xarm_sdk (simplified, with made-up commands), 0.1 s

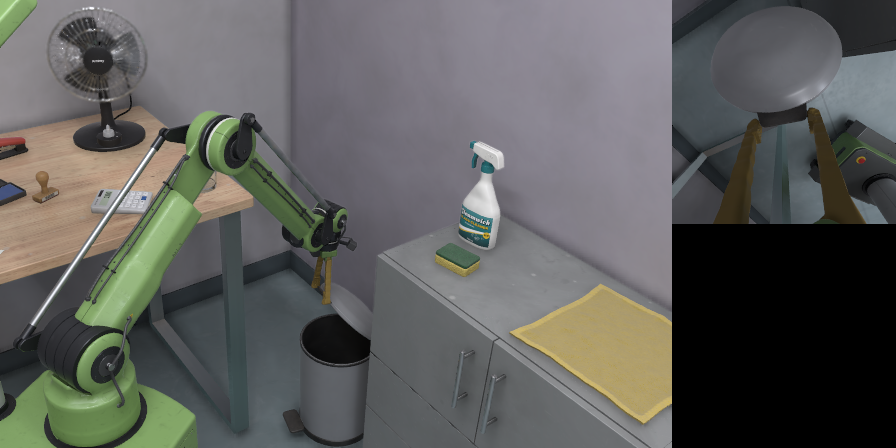R 786 -224 541, -5 6 -100, -75 -66 0, 71. Camera -816 -789 1796, 81 27 -52, 33 -94 3
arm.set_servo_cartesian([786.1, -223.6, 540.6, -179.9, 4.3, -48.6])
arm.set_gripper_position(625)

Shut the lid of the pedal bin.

arm.set_servo_cartesian([764.2, -198.8, 496.3, -179.7, 9.9, -48.6])
arm.set_gripper_position(514)
